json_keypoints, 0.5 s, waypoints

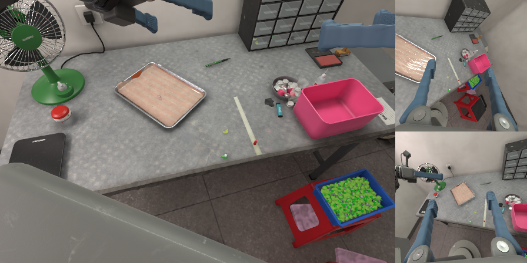R 421 -81 499, 48 76 -43, 78 -59 -18, 124. L 468 211 435, 72 -34 -60, -7 -90 42, 124. Camera 86 25 664, 52 19 -83, 35 -94 0
{"right": {"points": [363.1, -173.2, 550.6, 364.2, -38.8, 511.8, 477.2, -124.2, 486.0]}, "left": {"points": [381.9, 251.5, 507.7, 463.2, 145.6, 465.8, 473.4, 275.6, 404.6]}}

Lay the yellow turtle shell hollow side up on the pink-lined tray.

{"left": {"points": [394.5, 278.7, 490.2, 469.0, 187.1, 434.0, 483.9, 282.3, 394.8]}}
